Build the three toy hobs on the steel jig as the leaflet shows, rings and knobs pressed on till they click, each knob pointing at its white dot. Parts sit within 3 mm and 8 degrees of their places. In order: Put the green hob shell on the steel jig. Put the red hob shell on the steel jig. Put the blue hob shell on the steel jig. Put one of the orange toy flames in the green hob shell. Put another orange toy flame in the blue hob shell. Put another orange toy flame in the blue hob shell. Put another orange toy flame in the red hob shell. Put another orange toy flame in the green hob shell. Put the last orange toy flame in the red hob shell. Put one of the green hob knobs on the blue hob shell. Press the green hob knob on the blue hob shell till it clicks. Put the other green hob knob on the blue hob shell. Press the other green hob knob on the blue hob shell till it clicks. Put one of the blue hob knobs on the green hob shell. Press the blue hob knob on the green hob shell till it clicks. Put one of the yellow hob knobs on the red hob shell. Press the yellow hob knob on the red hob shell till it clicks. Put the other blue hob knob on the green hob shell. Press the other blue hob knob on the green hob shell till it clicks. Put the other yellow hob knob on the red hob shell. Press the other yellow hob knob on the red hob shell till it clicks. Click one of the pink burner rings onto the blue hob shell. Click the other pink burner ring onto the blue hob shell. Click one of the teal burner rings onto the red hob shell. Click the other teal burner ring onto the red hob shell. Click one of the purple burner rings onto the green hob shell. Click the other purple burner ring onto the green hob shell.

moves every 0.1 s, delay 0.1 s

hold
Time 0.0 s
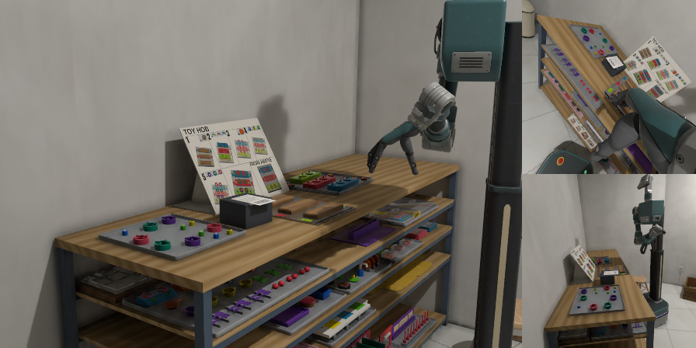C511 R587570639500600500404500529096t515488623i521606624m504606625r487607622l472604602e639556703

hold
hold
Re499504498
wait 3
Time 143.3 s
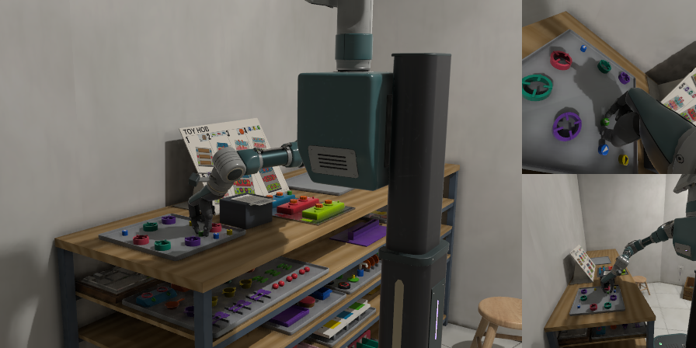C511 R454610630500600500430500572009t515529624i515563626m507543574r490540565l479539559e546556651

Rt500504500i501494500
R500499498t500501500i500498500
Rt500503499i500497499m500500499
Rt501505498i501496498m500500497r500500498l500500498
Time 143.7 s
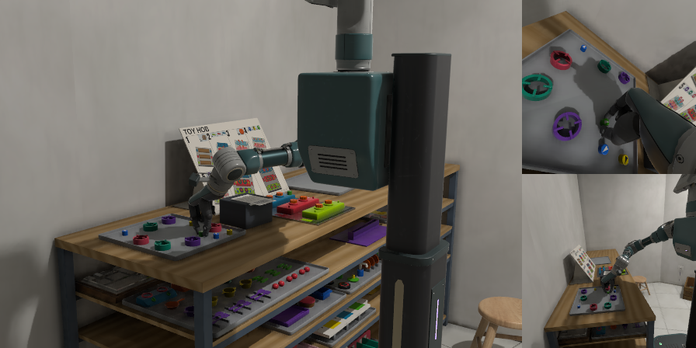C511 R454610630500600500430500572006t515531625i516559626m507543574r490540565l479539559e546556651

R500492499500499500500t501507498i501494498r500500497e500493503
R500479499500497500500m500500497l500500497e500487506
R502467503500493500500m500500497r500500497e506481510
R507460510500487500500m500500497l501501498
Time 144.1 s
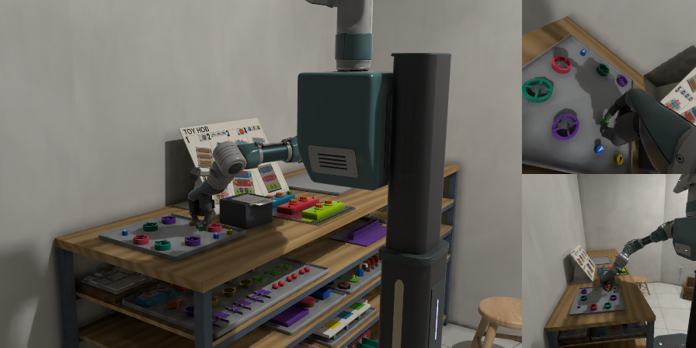C511 R454605630500600500428500569004t515532624i516559625m507543571r491540563l479539557e546554653

R514460521500483500500m500500497r500501498l500501498
R521466532500480500500
R526474540499479500500
R528481543499479500500m500501499r499501499l500501499
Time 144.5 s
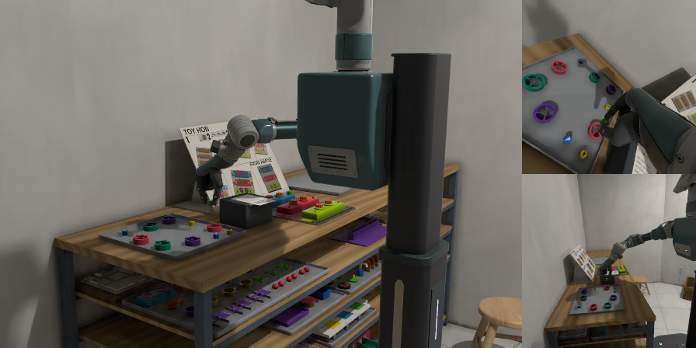C511 R461589641500600501412500548004t515532624i516558625m507544568r491541560l479540554e558543659

R529487545499479500500
R530493546500479500500
R530497547500479500500
R530499546500479500500
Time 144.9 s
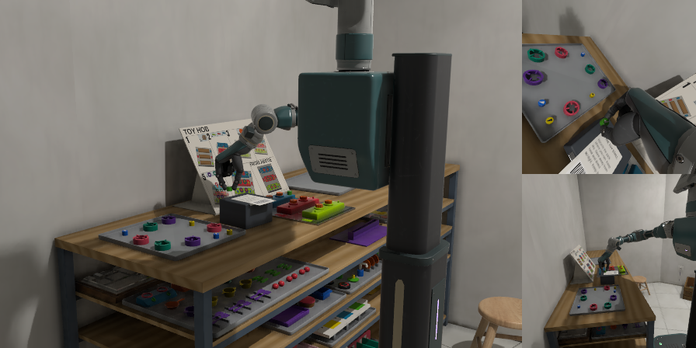C511 R474585661500600500402500519005t515532624i516558625m507545567r490541559l478541554e578534660

R530499546500479500500
R531500546500478500500
R531502545500478500500e504499499
R530505545500478501500e495502501
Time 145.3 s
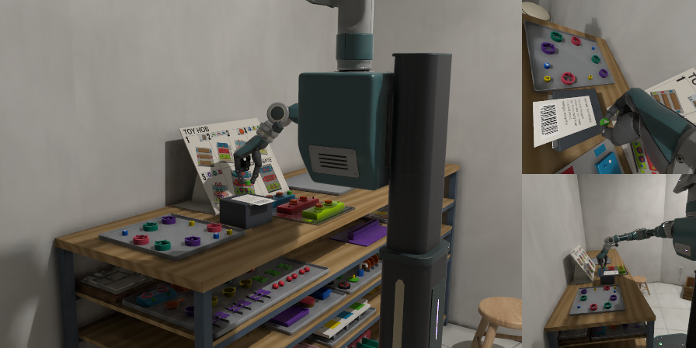C511 R487585681500600500401500488005t515532624i516558625m507545567r490541559l478541554e587531659

R526515540500479500500e486507502
R521529531500479500500
R514535520500482500500
R508532510500488500500
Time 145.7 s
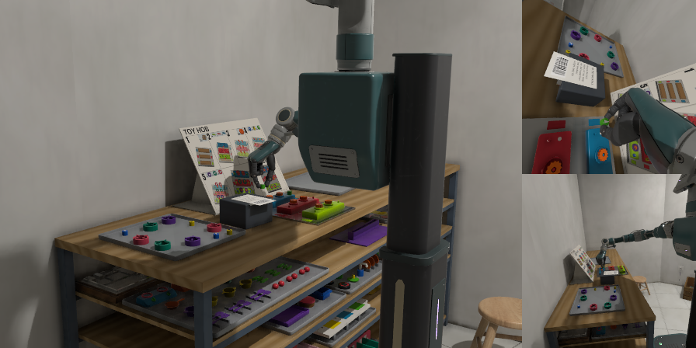C511 R497594697500600500409499459005t515532624i516558625m507545567r490541559l478541554e582534659

R504521503501493500500
R502510500t501504499i501496499
Rl501499501
Rm500499501r500500501
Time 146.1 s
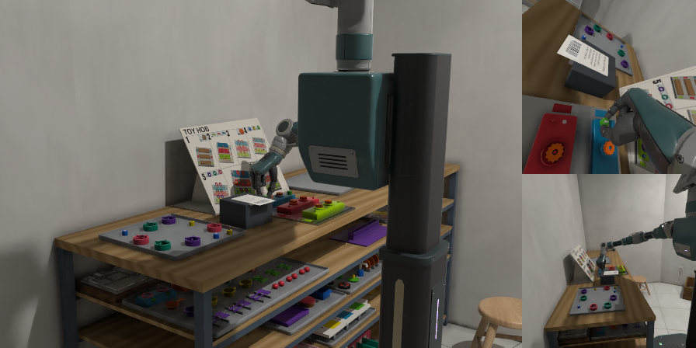C511 R499602700499600500413499451005t515532624i516559625m507545567r490541559l478541554e577539659

hold
hold
R499500499500501499500
R498501500500502500500
R498502500
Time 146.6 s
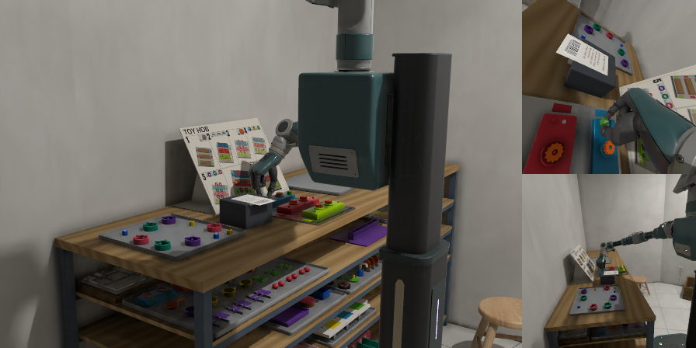C511 R498602700500600500412500452005t516532624i516559625m507544568r490541560l479540555e576539659

R500502499
R500503499
R501503499
R500503498
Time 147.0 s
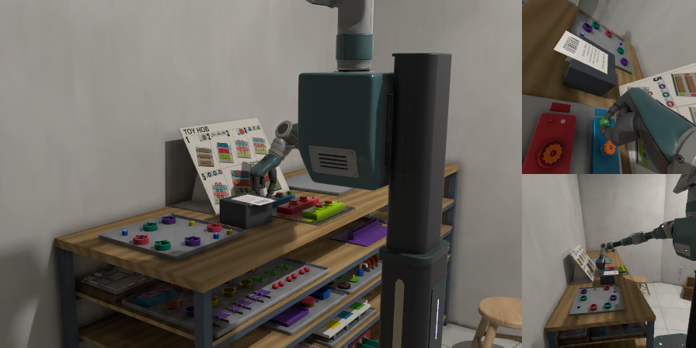C511 R498604700500600500412500453005t516532624i516559625m507544568r490541560l479540555e576540659

R500502498
hold
hold
Rt500503500i500497499
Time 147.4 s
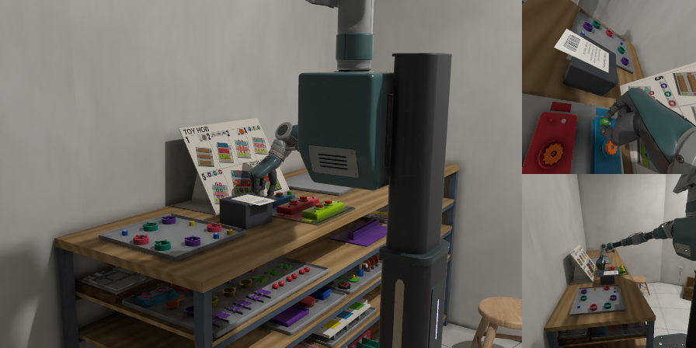C511 R498605700500600500412500453005t516532624i516559625m507544568r490541560l479540555e576540659

Rt500501500i500499500
Rt500499500i500501500
Ri500502500
Rt500498500i500502500
